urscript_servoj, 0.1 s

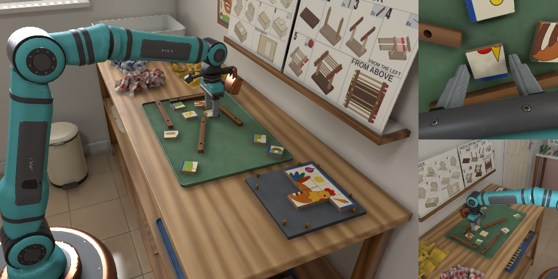R joints 3 12 93 0 75 11, 776 -32 27, 0 0 -100, 24 97 0, 56. Camera 69 -945 646, 51 67 -55, 80 -61 0
servoj([0.0446, 0.2139, 1.6157, -0.0024, 1.3076, 0.2004])
rq_move(126)

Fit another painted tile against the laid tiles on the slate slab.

servoj([0.0440, 0.2157, 1.6252, -0.0025, 1.2956, 0.2010])
